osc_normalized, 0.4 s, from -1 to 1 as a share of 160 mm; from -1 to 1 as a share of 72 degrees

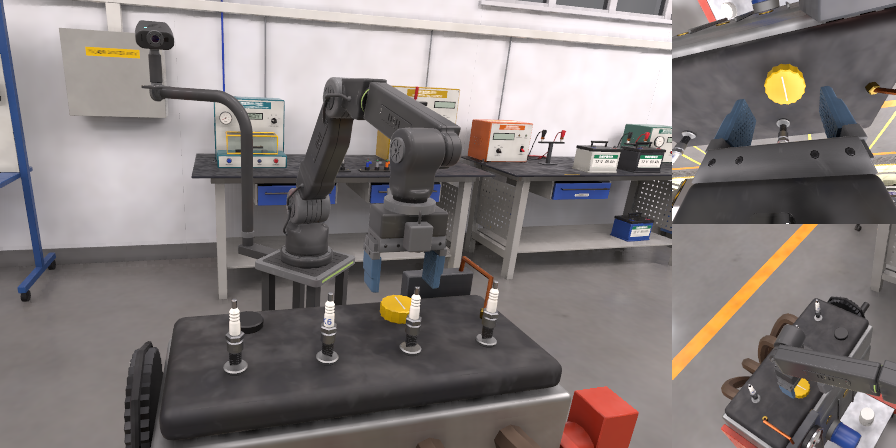R 328 382 62, 0 0 -100, -70 71 0, 80. Camera 898 594 330, -83 -47 -30, -51 86 5

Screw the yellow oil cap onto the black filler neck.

[-0.010, 0.006, -0.043, 0.000, 0.000, 0.003, -0.71]
